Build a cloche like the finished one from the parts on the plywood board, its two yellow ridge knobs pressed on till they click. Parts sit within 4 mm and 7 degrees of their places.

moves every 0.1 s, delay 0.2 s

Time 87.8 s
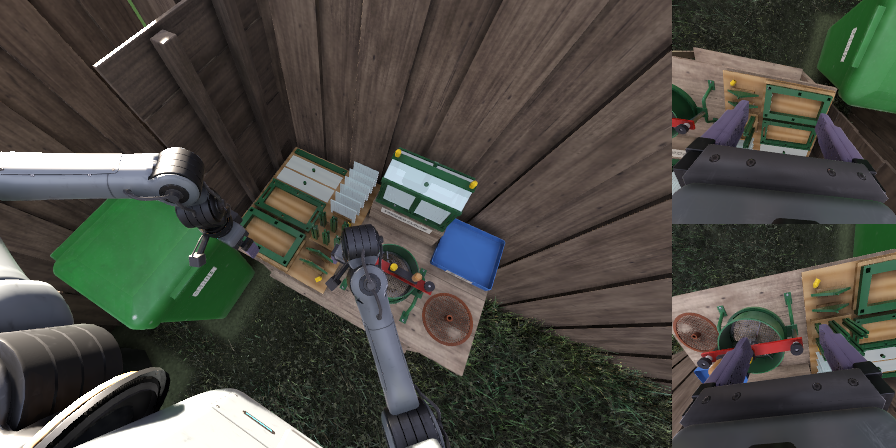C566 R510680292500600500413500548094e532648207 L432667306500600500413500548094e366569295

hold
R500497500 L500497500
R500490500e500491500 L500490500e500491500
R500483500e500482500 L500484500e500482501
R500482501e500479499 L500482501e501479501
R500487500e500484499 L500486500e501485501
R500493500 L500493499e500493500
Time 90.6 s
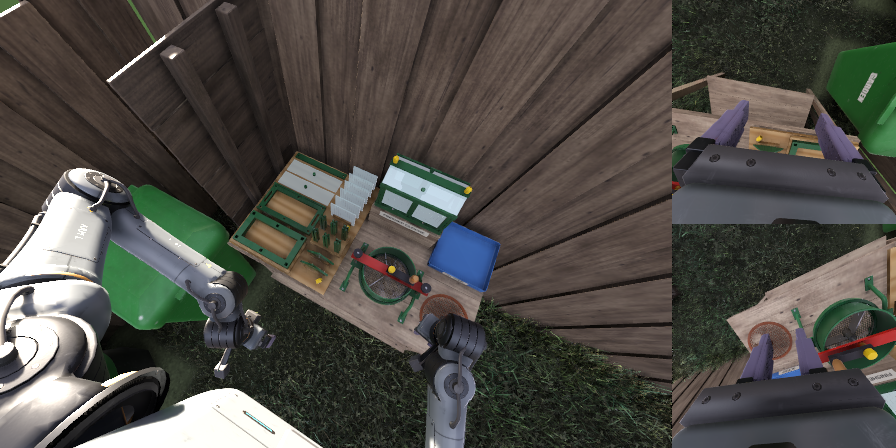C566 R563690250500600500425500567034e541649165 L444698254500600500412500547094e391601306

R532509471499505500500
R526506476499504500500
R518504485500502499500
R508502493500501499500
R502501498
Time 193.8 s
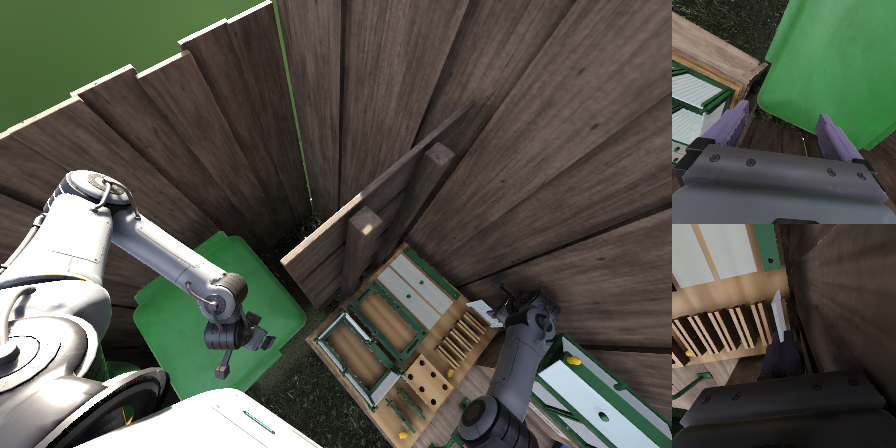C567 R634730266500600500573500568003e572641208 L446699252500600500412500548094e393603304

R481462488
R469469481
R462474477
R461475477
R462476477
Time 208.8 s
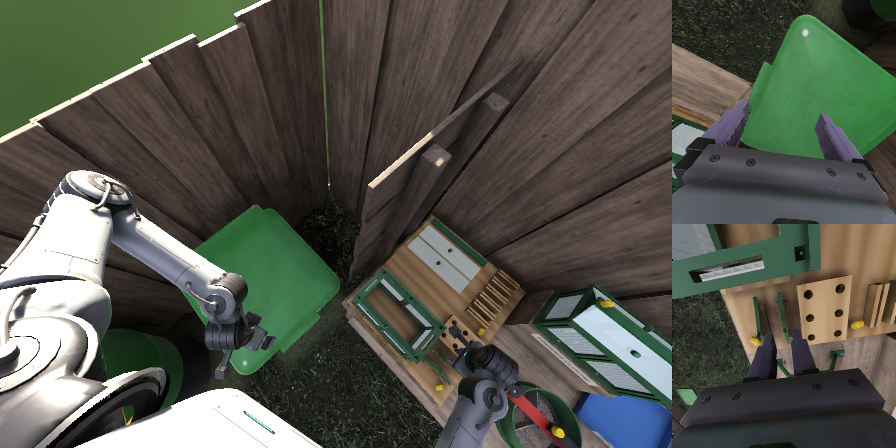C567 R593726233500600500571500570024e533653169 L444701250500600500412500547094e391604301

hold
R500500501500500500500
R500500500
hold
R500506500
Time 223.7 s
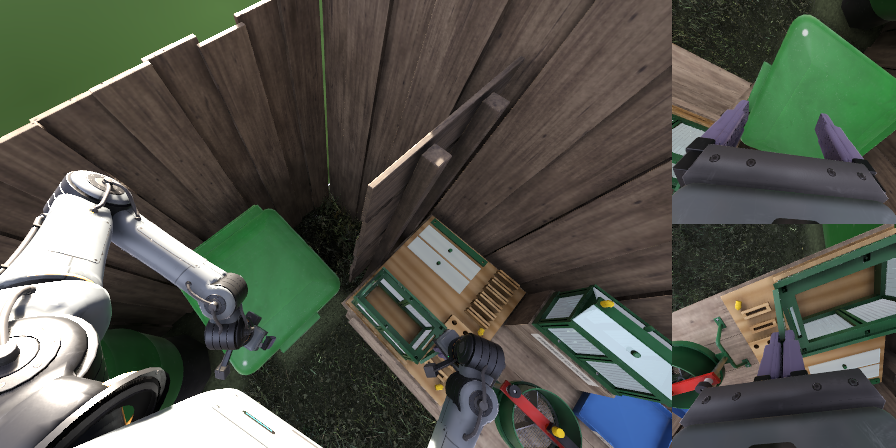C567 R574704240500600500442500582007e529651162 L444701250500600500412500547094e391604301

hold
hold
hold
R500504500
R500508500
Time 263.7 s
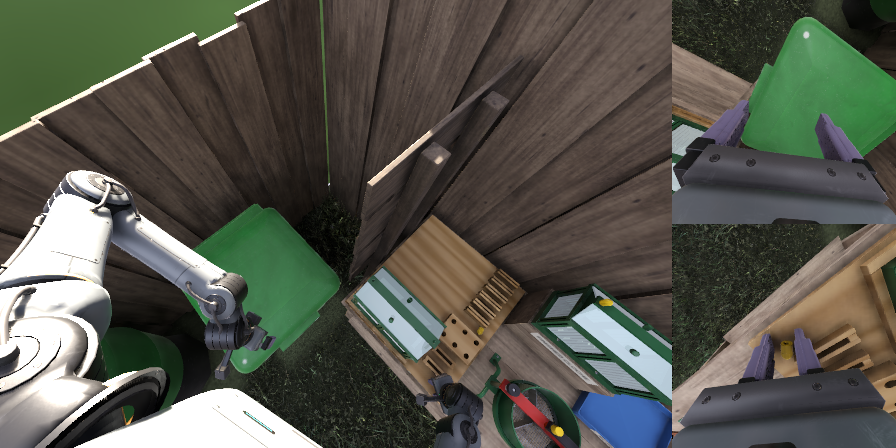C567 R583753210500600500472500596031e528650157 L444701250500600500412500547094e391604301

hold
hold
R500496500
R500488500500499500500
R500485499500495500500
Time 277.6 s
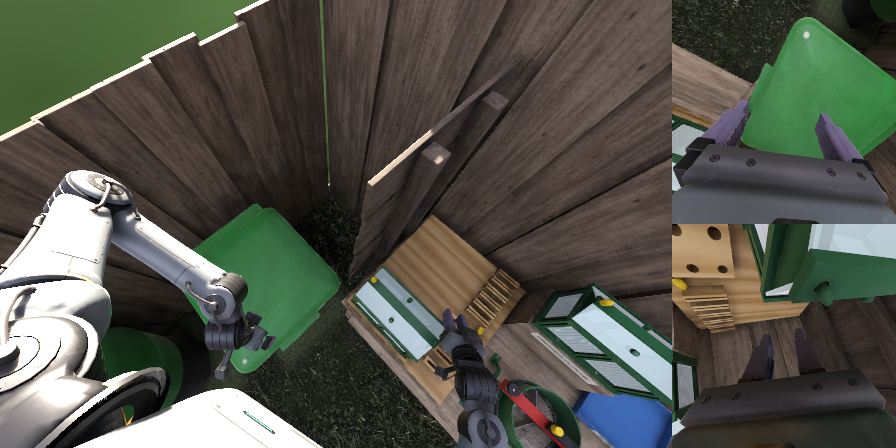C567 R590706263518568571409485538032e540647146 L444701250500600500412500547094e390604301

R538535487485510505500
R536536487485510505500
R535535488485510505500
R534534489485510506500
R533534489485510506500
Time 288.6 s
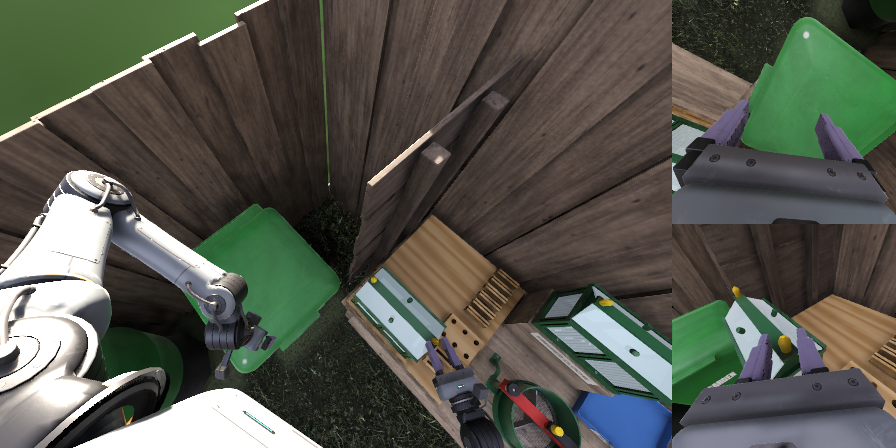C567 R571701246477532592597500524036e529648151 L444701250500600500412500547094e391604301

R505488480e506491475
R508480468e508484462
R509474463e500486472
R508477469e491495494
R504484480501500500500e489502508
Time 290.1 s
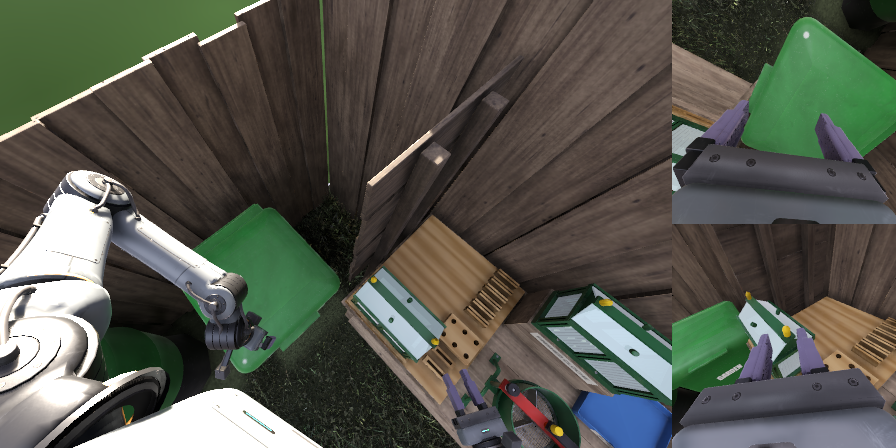C567 R576688228477532592597500524036e527643141 L444701250500600500412500547094e391604301

hold
hold
hold
hold
hold
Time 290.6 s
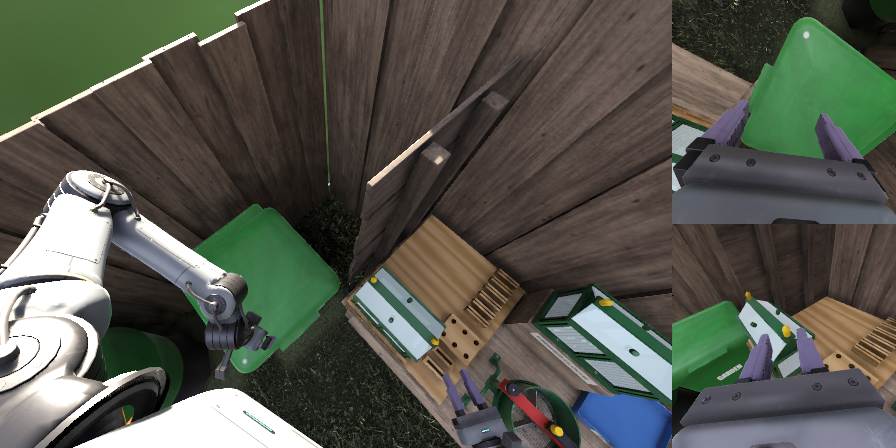C567 R576688228477532592597500524036e527643141 L444701250500600500412500547094e391604301

done
